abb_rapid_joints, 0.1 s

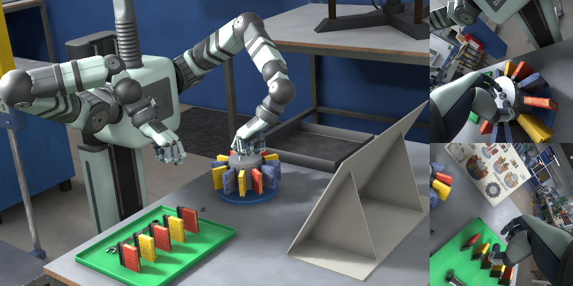R joints 161 60 49 132 71 -3 -22, 428 -273 182, 2 1 -100, 100 -3 2, 13, tips 14 21 90, 14 58 91, 5 36 62, -8 34 55. L joints 126 7 38 80 -1 -69 -110, 460 5 103, 0 0 -100, 71 70 0, 13, tips 14 -21 91, 14 -57 91, 5 -37 62, -8 -34 55. Torso joints 596. Base. Camera 1416 -1276 784, -60 71 -37, 79 61 -9
T_ROB_R: MoveAbsJ [160.6,60.4,48.6,131.6,71.3,-3.1,-22.2], vmax, fine, tool0;
T_ROB_R: g_MoveTo 13.5;
T_ROB_R: Set_thumb [13.9,21.1,90.3];
T_ROB_R: Set_index [14.1,58.0,91.4];
T_ROB_R: Set_middle [4.9,36.4,62.1];
T_ROB_R: Set_ring [-8.1,33.9,55.3];
T_ROB_L: MoveAbsJ [125.8,6.8,38.1,79.8,-1.1,-69.3,-109.7], vmax, fine, tool0;
T_ROB_L: g_MoveTo 12.9;
T_ROB_L: Set_thumb [14.5,-21.4,90.5];
T_ROB_L: Set_index [14.4,-57.1,91.1];
T_ROB_L: Set_middle [5.3,-36.8,61.7];
T_ROB_L: Set_ring [-8.3,-34.2,55.0];
Set_torso [595.9];
Set_base [0.0,0.0,0.0];

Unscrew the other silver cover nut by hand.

T_ROB_R: g_MoveTo 13.6;
T_ROB_R: Set_thumb [13.9,21.1,90.4];
T_ROB_R: Set_index [13.9,58.5,91.9];
T_ROB_R: Set_middle [4.8,36.6,61.9];
T_ROB_L: MoveAbsJ [123.6,-1.8,33.2,69.7,-8.7,-84.2,-122.0], vmax, fine, tool0;
T_ROB_L: g_MoveTo 10.7;
T_ROB_L: Set_thumb [14.4,-23.4,89.5];
T_ROB_L: Set_index [14.4,-55.1,90.1];
T_ROB_L: Set_middle [5.3,-35.8,61.7];
T_ROB_L: Set_ring [-8.3,-33.1,55.1];
Set_base [0.1,0.0,0.0];
